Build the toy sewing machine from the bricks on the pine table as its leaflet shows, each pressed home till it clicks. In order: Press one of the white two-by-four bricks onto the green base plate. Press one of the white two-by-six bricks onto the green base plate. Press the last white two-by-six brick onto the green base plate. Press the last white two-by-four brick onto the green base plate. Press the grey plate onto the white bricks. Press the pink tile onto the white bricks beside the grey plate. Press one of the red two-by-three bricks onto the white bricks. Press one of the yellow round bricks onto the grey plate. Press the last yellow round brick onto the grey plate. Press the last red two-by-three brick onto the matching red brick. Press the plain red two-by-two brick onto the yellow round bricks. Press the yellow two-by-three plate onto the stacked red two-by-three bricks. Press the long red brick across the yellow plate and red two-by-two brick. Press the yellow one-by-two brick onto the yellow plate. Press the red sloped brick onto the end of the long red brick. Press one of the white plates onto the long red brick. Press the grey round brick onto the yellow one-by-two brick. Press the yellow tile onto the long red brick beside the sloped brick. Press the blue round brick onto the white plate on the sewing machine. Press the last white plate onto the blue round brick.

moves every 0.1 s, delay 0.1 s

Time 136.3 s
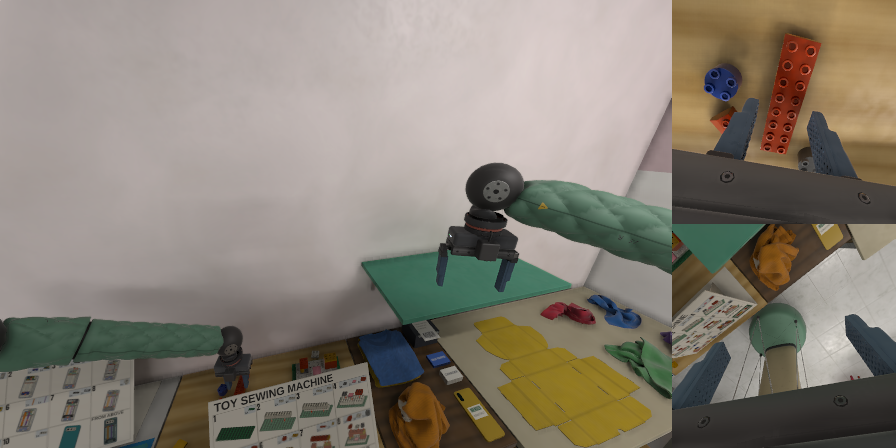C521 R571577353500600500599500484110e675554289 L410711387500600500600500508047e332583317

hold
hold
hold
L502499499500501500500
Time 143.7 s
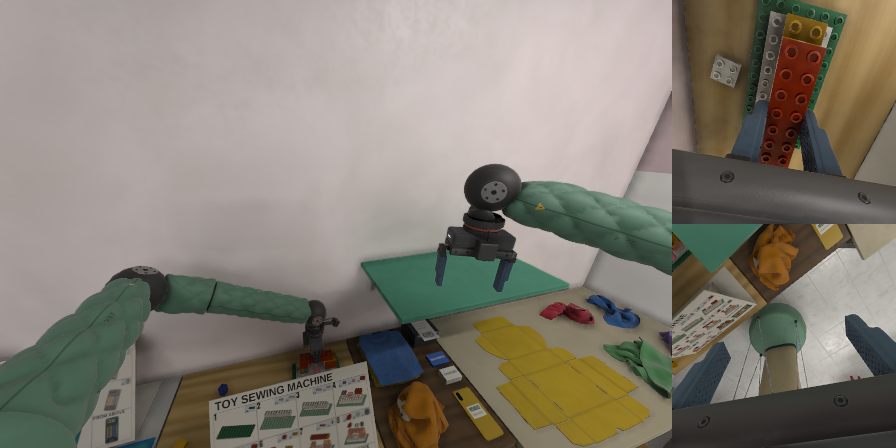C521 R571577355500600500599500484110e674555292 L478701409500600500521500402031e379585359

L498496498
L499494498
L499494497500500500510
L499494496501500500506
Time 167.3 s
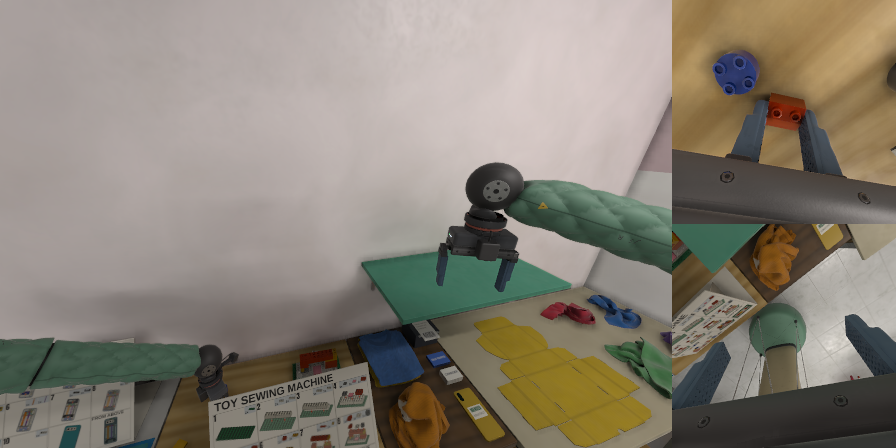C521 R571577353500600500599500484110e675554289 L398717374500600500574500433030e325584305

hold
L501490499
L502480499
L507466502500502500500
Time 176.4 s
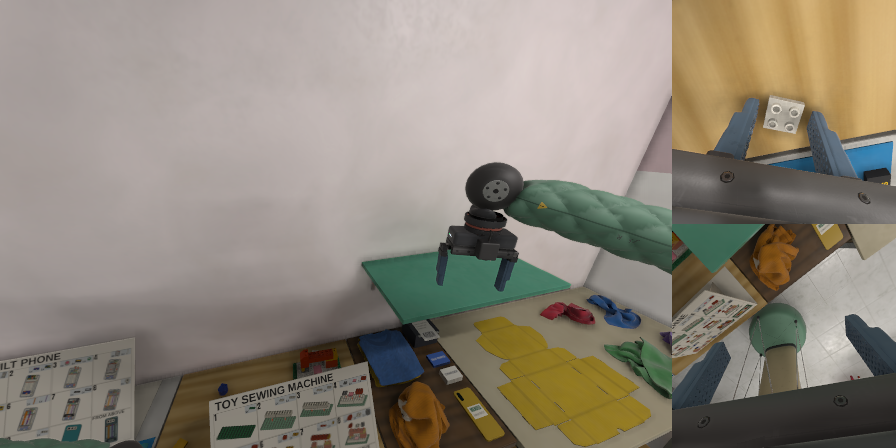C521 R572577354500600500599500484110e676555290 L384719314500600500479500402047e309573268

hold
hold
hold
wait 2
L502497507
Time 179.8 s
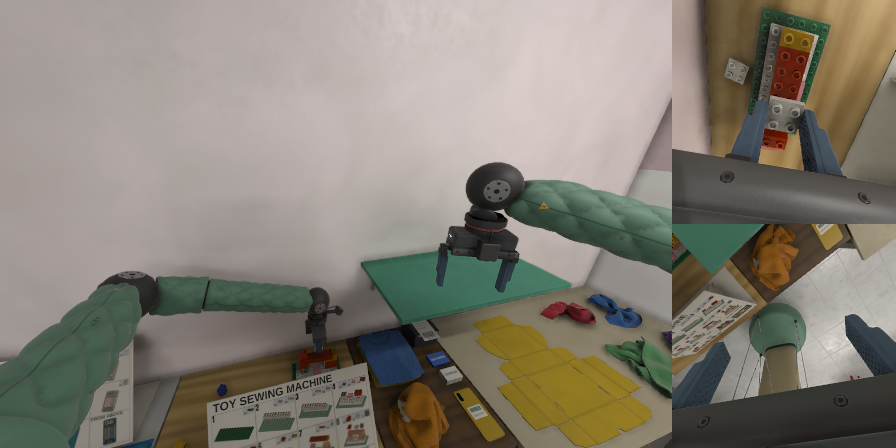C521 R571577353500600500599500484110e674554289 L482688408500600500520500402030e375587354

L500502499500500500500e509503504
Le508500504
hold
L499500499
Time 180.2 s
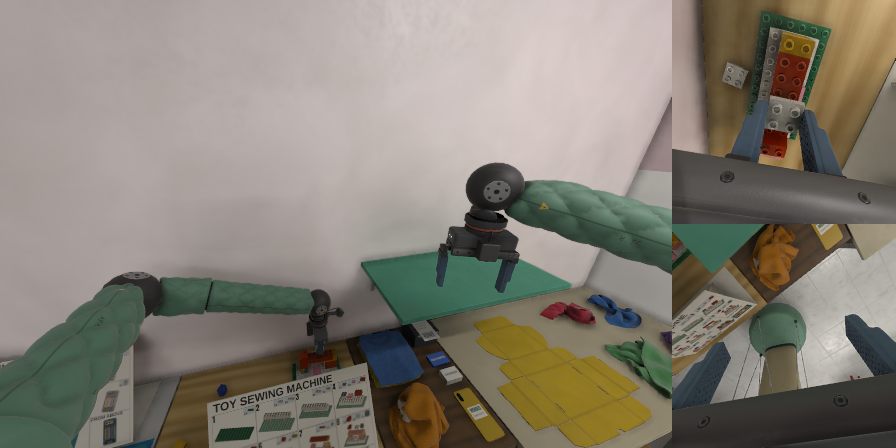C521 R571577353500600500599500484110e675554289 L482690408500600500521500402030e377588355

L500504500
L501508500
L501511499
L500511499
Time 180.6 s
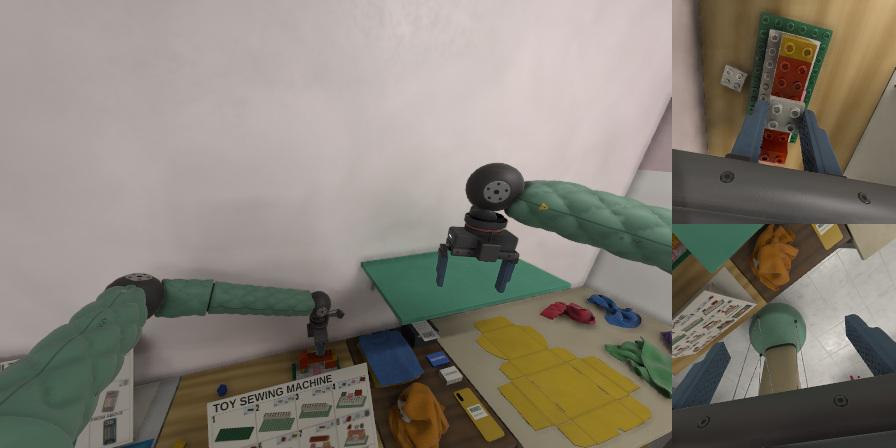C521 R571577353500600500599500484110e675554289 L483692408500600500521500402030e377589355

L500508499
L500504499
L499503499
L499506499
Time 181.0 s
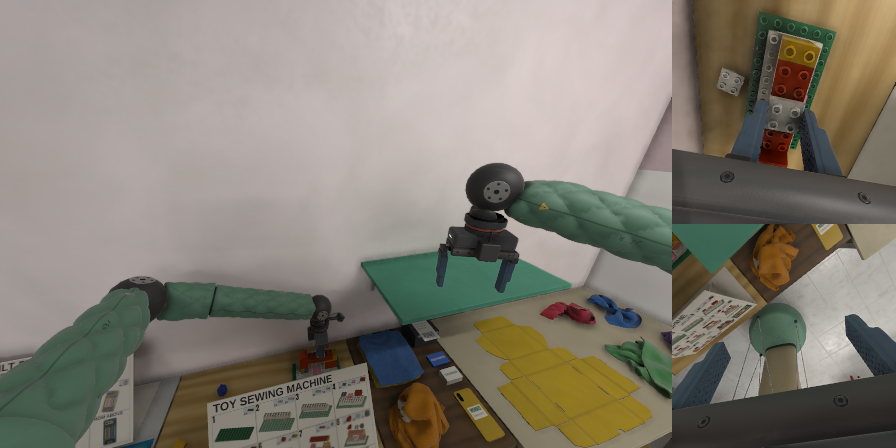C521 R571577353500600500599500484110e675554289 L483696408500600500521500402030e378591355

L499509499
L499512499
hold
hold
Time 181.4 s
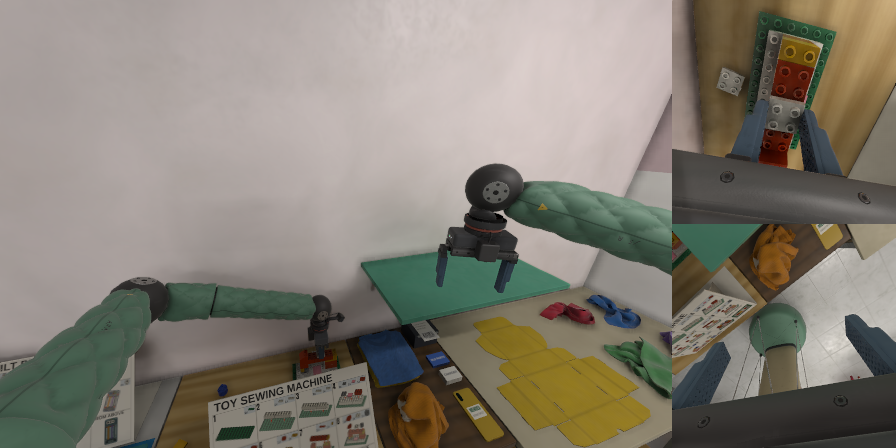C521 R571577353500600500599500484110e675555290 L483696409500600500521500402030e379592357

L499506499
L499500499
L499497499
L499495499e505498503
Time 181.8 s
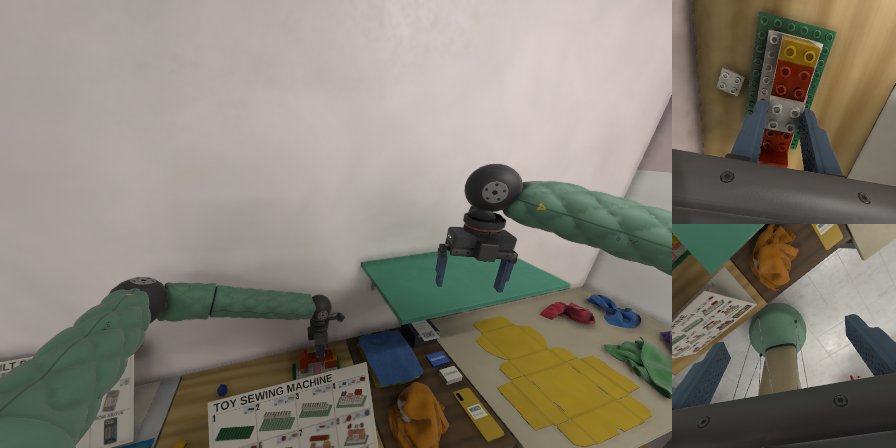C521 R571578354500600500599500484110e674555289 L483695409500600500521500402030e379592356

hold
hold
hold
hold
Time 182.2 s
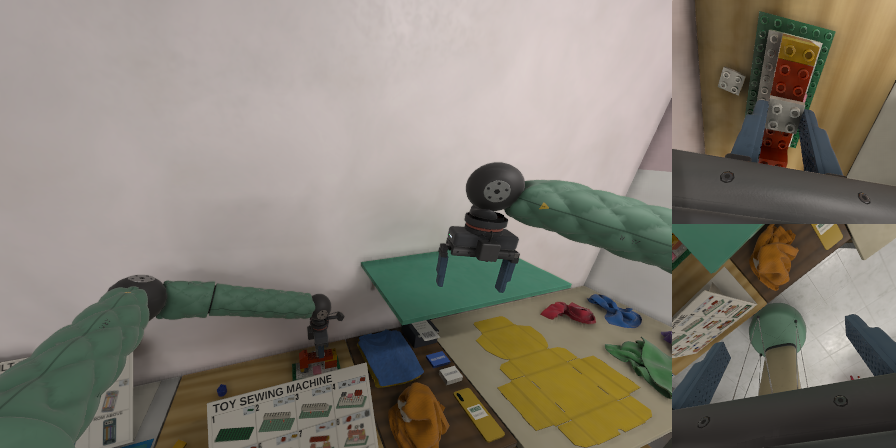C521 R571577352500600500599500484110e675554289 L483695408500600500521500402030e378590355

hold
L500499499
L499499499
hold
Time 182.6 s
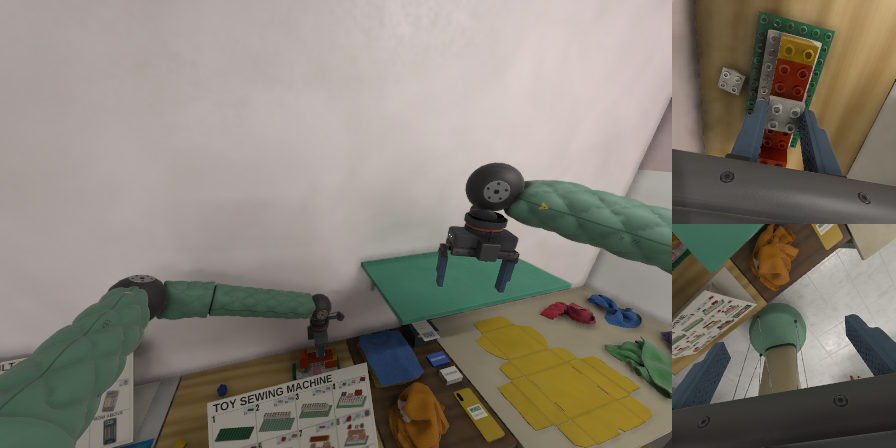C521 R571577353500600500599500484110e674554289 L483695408500600500521500402030e378590355

hold
hold
L499500499
hold
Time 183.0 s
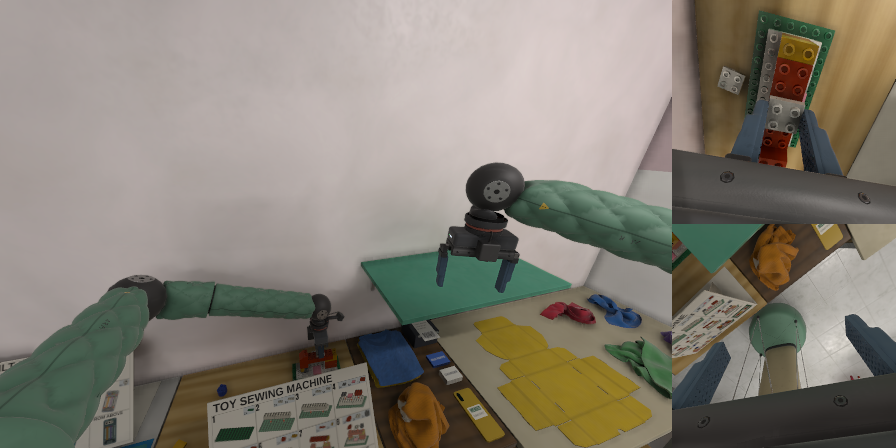C521 R571577353500600500599500484110e675554289 L483695408500600500521500402030e378590355

L499501499
L499502499
L499504499
L499506499
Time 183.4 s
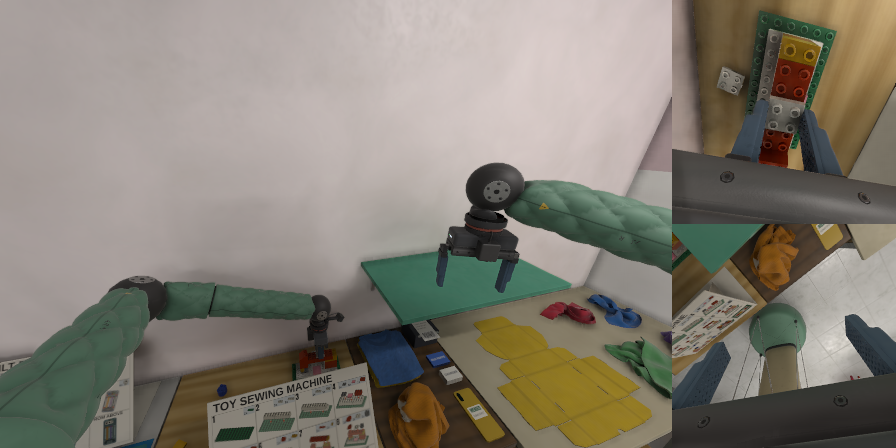C521 R571577353500600500599500484110e674554289 L483696408500600500521500402030e378591355

L499509499
L499510499
L499509499
hold
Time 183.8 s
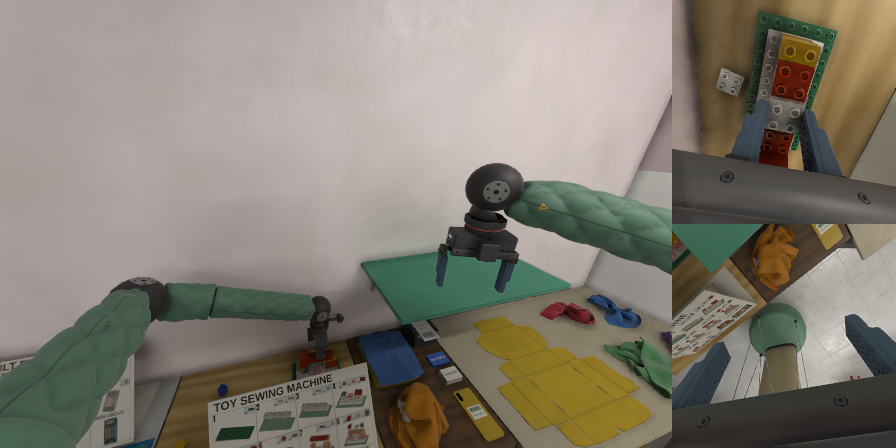C521 R571577353500600500599500484110e675555290 L483697409500600500521500402030e379592356

hold
L499504499
L499500499
L499499499
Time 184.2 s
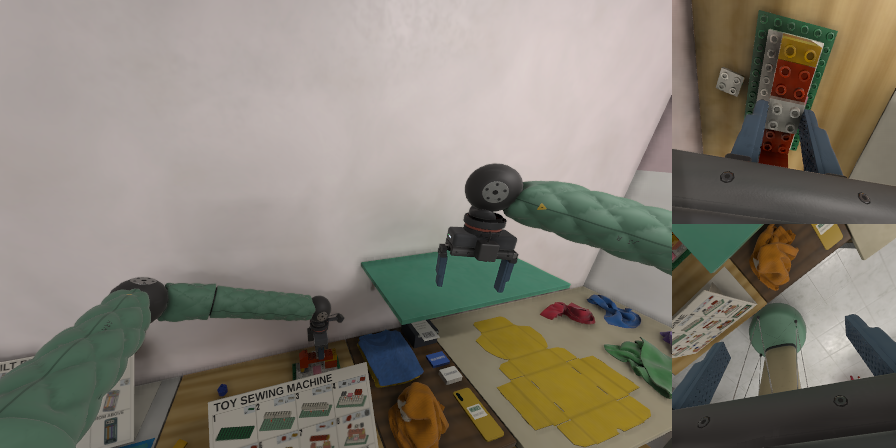C521 R571578354500600500599500484110e674555290 L483697409500600500521500402030e379592356

L499499498500500500510
L499499498500500500506
hold
hold
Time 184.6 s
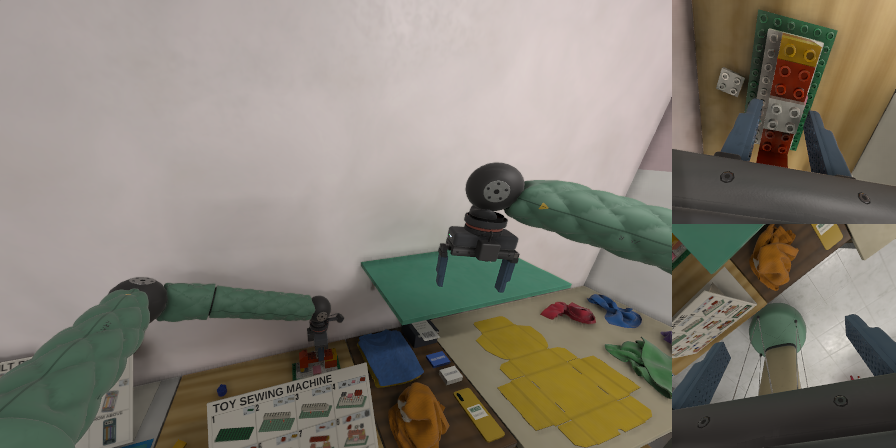C521 R571577353500600500599500484110e674554289 L483697408500600500521500402040e378592355

L499497498
L499492499
L497485498
L488481491
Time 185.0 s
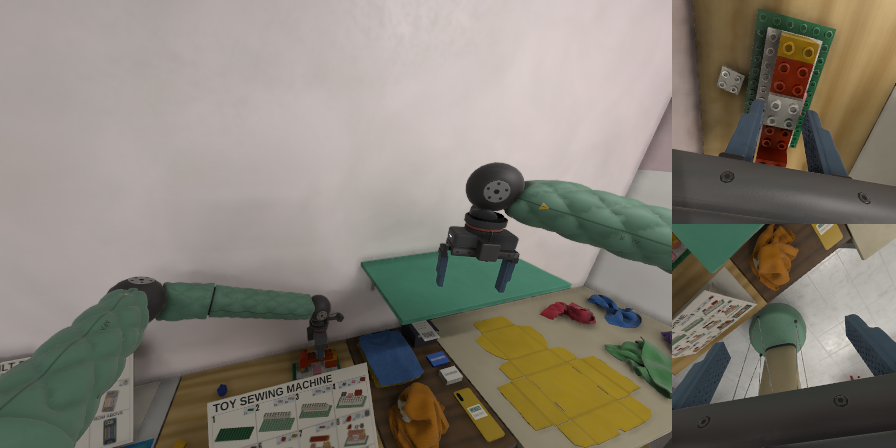C521 R571577353500600500599500484110e674554289 L482695408500600500521500402036e378591355

L476481483500499500511e479489491
L463487475e469490484
L455494470500499500500e462493477
L450498467500498500500
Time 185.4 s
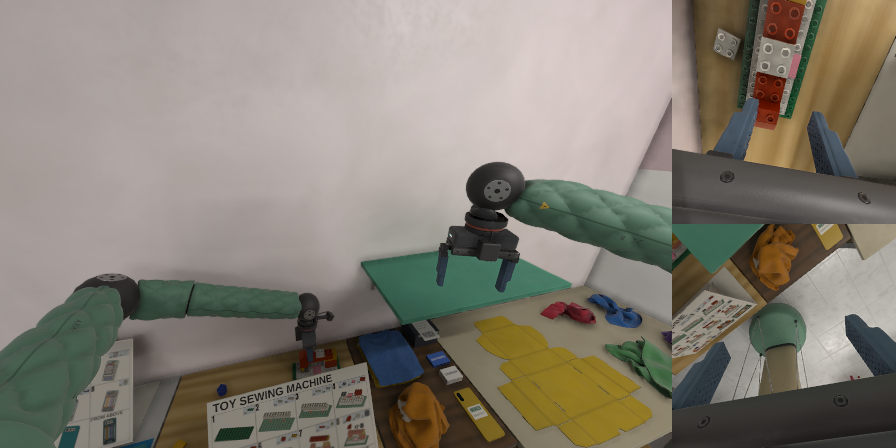C521 R571577352500600500599500484110e674554288 L471688400500600500522500402047e367586350

L451499468
L452501468499499500500
L454500468499499500500
L452501467500498500500e465493466
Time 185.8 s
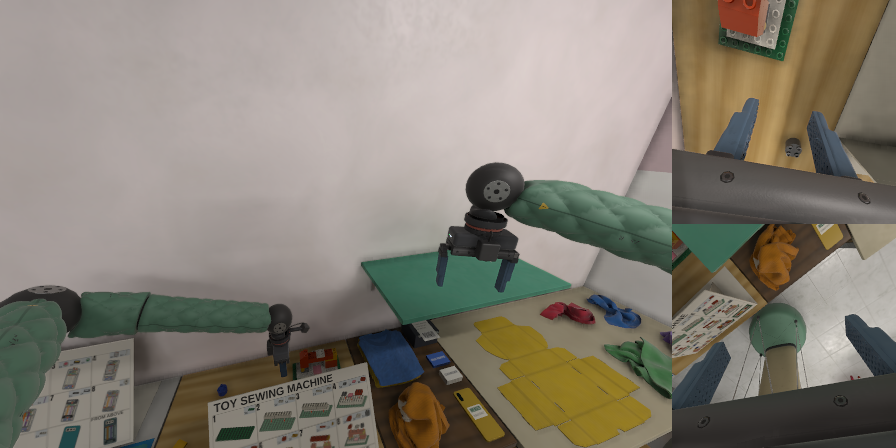C521 R571577353500600500599500484110e675554289 L450689386500600500524500403047e349584336

L453502467
L459508471
L465517474499499501500
L475522483
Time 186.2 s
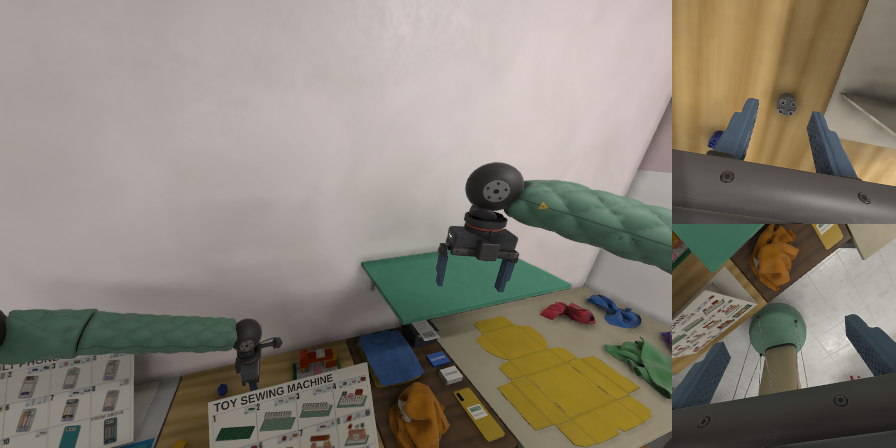C521 R571577353500600500599500484110e675554290 L431692373500600500526500403047e333581319

L485525489
L492528494
L496529496e509512509
L499524498e509510510
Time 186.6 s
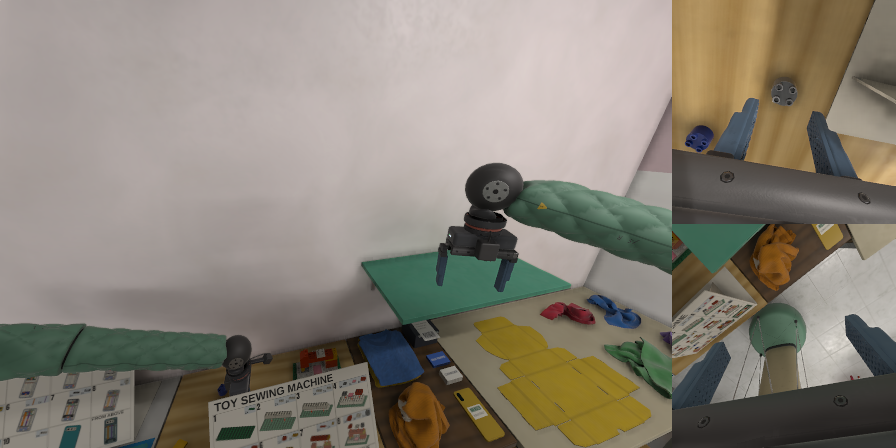C521 R571577354500600500599500484110e675555290 L425704369500600500526500403047e330584314

L501517498e508508509
L501508498e506505507
hold
hold
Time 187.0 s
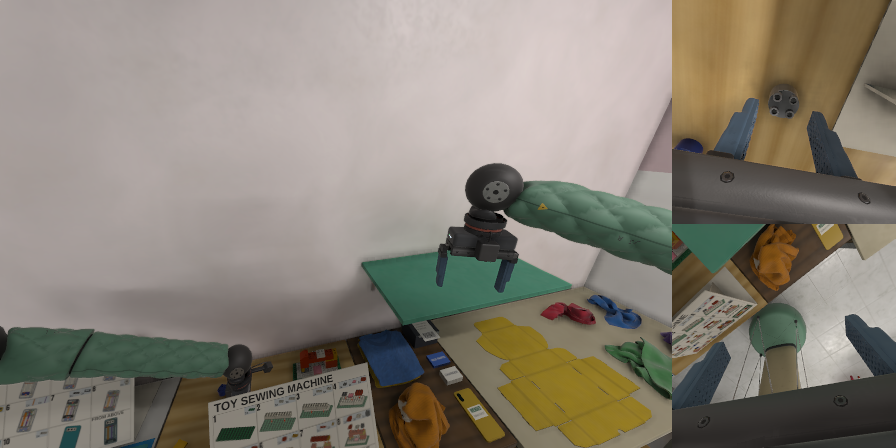C521 R571577353500600500599500484110e675555289 L424711369500600500526500403047e332587316

hold
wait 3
L501498500
hold
hold
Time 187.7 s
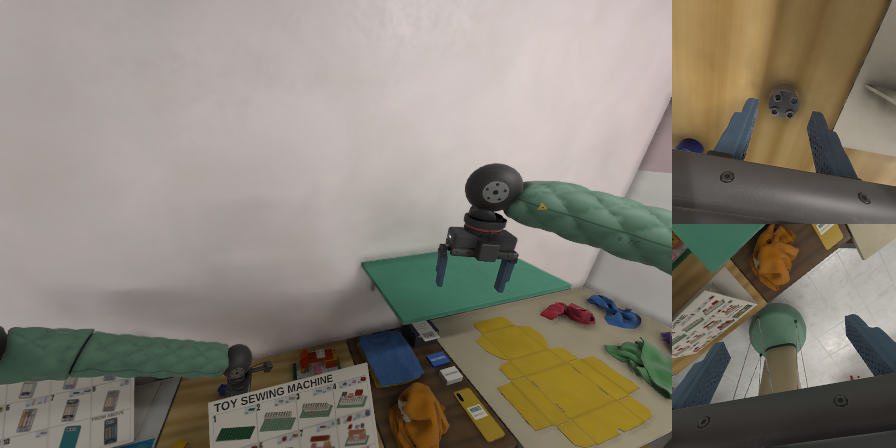C521 R571577353500600500599500484110e675555289 L424711369500600500526500403047e332587316

hold
L501502499
L501506499
L501510499
L501513498
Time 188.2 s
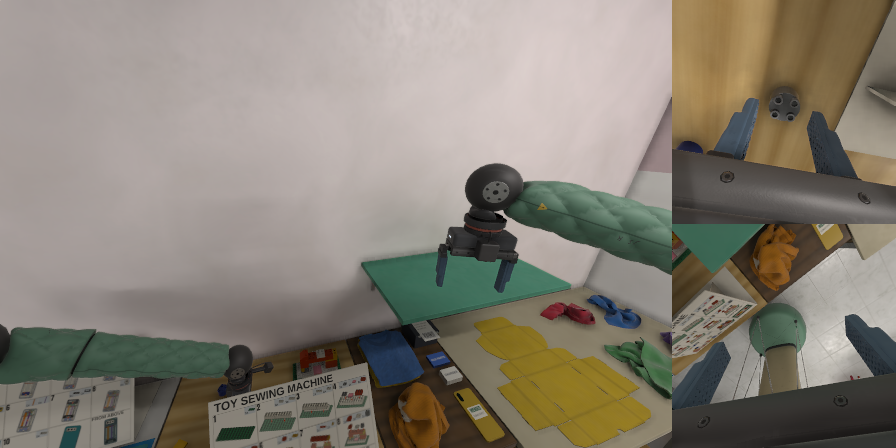C521 R571577353500600500599500484110e675555289 L425712369500600500526500403047e333588317

L501512498
L501508499
hold
hold
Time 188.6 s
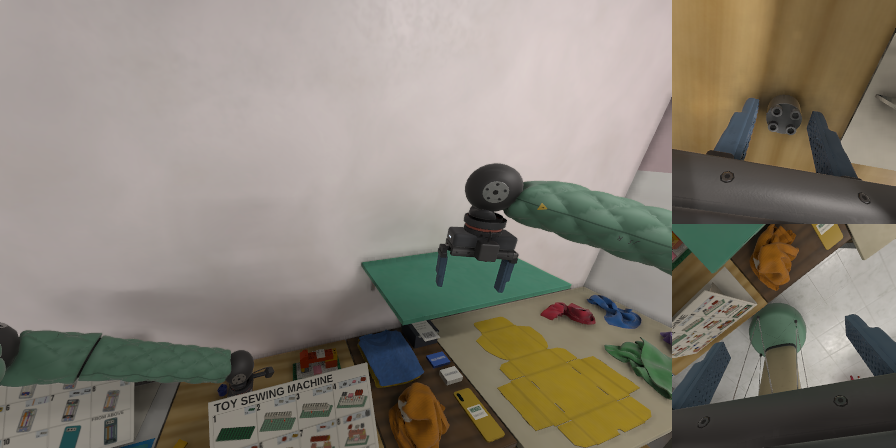C521 R571577353500600500599500484110e675555289 L425718369500600500526500403047e334590318

L500498499500499500470
hold
hold
hold
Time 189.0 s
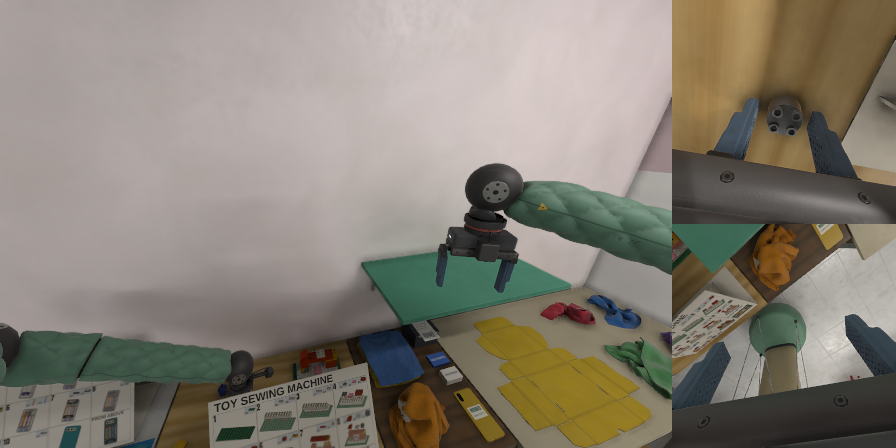C521 R571577353500600500599500484110e675555289 L425718369500600500527500404039e334590318

hold
hold
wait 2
L507494502
L515488507501501500500
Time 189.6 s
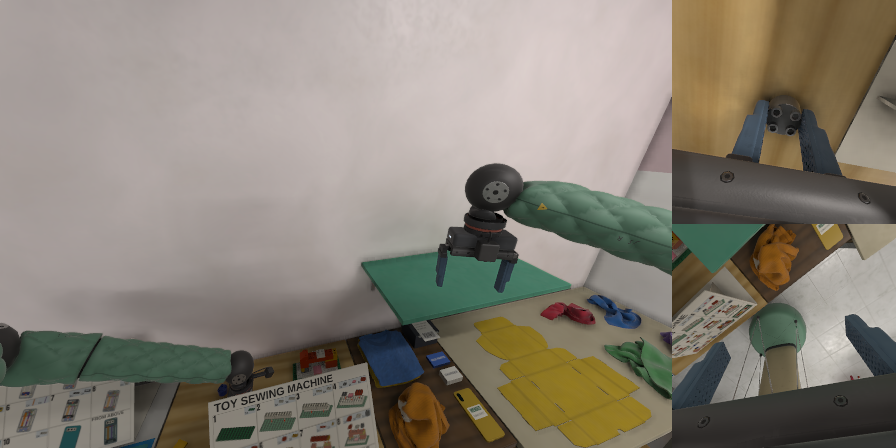C521 R571577353500600500599500484110e675555289 L425718369500600500527500404029e334590318

L527479514e517498522
L536472520500501500500e523498528
L543467524e528498532
L545466525500501500500e530496533
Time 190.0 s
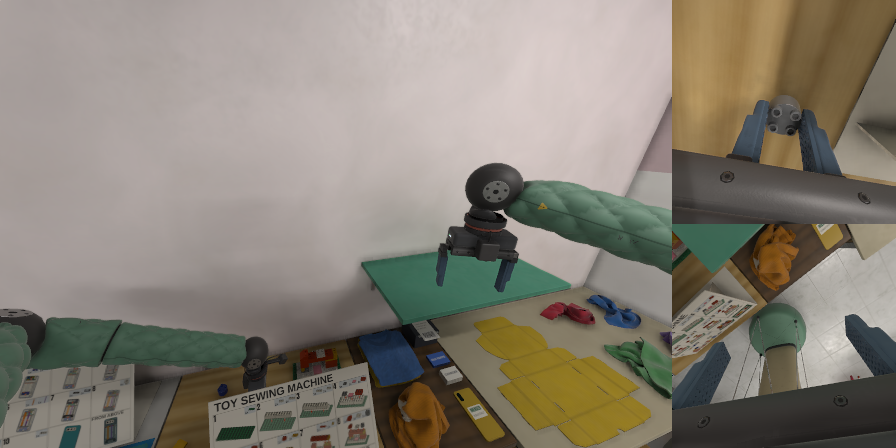C521 R571577353500600500599500484110e675555289 L437708377500600500526500403029e339589325

L546465525e532496533
L546465525500501500500e534495533
L544466525500501500500
L544466525500501500500
